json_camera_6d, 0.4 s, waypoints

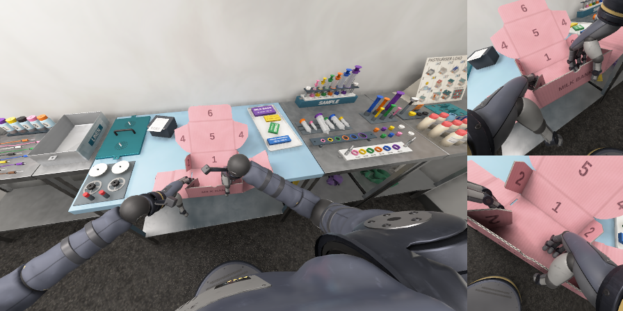R -35 138 679, -9 84 54, -18 -54 82, 55, tips 15 10 124, 21 80 125, 4 80 124, -12 76 121, -27 78 109. L -177 172 635, 41 56 72, -5 80 -60, 96, tips 15 20 119, 21 -120 115, 4 -115 121, -12 -115 117, -29 -113 96. Base. Head -19 50. Camera 1492, 0 -65 -76
{"right": {"position": [-0.035, 0.138, 0.679], "rotation": [-0.979, 0.025, -0.202, -0.183, -0.542, 0.820], "gripper": 0.055, "thumb": [0.015, 0.010, 0.124], "index": [0.021, 0.080, 0.125], "middle": [0.004, 0.080, 0.124], "ring": [-0.012, 0.076, 0.121], "little": [-0.027, 0.078, 0.109]}, "left": {"position": [-0.177, 0.172, 0.635], "rotation": [0.910, -0.207, -0.360, -0.053, 0.801, -0.596], "gripper": 0.096, "thumb": [0.015, 0.020, 0.119], "index": [0.021, -0.120, 0.115], "middle": [0.004, -0.115, 0.121], "ring": [-0.012, -0.115, 0.117], "little": [-0.029, -0.113, 0.096]}, "base": [0.000, 0.000, 0.000], "head": [-0.335, 0.866]}

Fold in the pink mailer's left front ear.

{"right": {"position": [-0.034, 0.145, 0.682], "rotation": [-0.979, 0.024, -0.201, -0.183, -0.527, 0.830], "gripper": 0.055, "thumb": [0.015, 0.011, 0.124], "index": [0.021, 0.081, 0.125], "middle": [0.004, 0.081, 0.125], "ring": [-0.013, 0.076, 0.121], "little": [-0.027, 0.078, 0.109]}, "left": {"position": [-0.151, 0.183, 0.621], "rotation": [0.940, -0.158, -0.304, -0.062, 0.795, -0.603], "gripper": 0.096, "thumb": [0.015, 0.020, 0.118], "index": [0.023, -0.116, 0.116], "middle": [0.004, -0.114, 0.121], "ring": [-0.012, -0.115, 0.116], "little": [-0.028, -0.112, 0.097]}, "base": [0.000, 0.000, 0.000], "head": [-0.333, 0.866]}
